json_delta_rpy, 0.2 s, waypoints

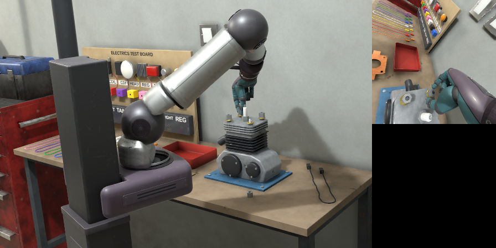R 533 204 1017, -1 -1 -100, 36 93 -1, 14, tips 16 26 124, 16 67 125, 7 43 72, -10 41 64, -22 40 56. Base. Camera -523 -1169 1451, 50 82 -26, 84 -54 -7

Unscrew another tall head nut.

{"arm": {"position": {"x": 0.1, "y": -0.1, "z": -0.6}, "rotation": {"roll": 0.4, "pitch": -0.2, "yaw": -29.5}, "thumb": {"thumb_x": -0.2, "thumb_y": -0.2, "thumb_z": 0.0}, "index": {"index_x": -0.1, "index_y": -0.2, "index_z": -0.1}, "middle": {"middle_x": 0.0, "middle_y": 0.6, "middle_z": 1.3}, "ring": {"ring_x": 0.0, "ring_y": -0.1, "ring_z": 1.3}, "little": {"little_x": 1.0, "little_y": -1.0, "little_z": 3.0}}, "base": {"forward": -0.1, "left": 0.1, "turn_left": 0.0}}
